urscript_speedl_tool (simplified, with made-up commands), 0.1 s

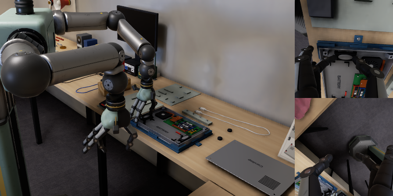R -88 573 841, 0 100 -1, -99 0 -17, 59, tips 0 -39 145, 23 102 129, 0 38 146, -23 103 129. L 11 707 1334, 0 100 1, 75 -1 66, 40, tips 0 31 145, 23 -82 143, 0 -26 146, -23 -82 143. Base. Camera 1532, 1 42 91, 100 -2 0

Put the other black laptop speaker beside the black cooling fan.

right: speedl(in_tool([0.000, 0.000, 0.000, 0.00, 0.00, 0.00]), a=5)
right: rq_move(132)
right: set_thumb([0.000, 0.000, 0.000])
right: set_index([0.000, 0.000, 0.000])
right: set_middle([0.000, 0.000, 0.000])
right: set_ring([0.000, 0.000, 0.000])
left: speedl(in_tool([0.000, 0.000, 0.000, 0.00, 0.00, 0.00]), a=5)
left: rq_move(205)
left: set_thumb([0.000, 0.000, 0.000])
left: set_index([0.000, 0.000, 0.000])
left: set_middle([0.000, 0.000, 0.000])
left: set_ring([0.000, 0.000, 0.000])
set_base([0.000, 0.000, 0.00])
